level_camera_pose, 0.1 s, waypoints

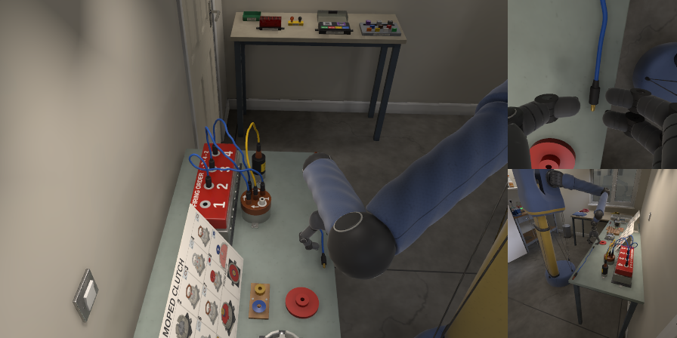R 216 1134 886, 0 100 -2, 100 0 -2, 27, tips 0 -26 159, 15 24 160, -15 24 160. Base. Camera 1193, -1 66 75, 100 1 0
R554784472500600498600500498027t500500500i500500500m500500500 B500500500

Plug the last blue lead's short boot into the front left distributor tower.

R555786471501600495600499495028
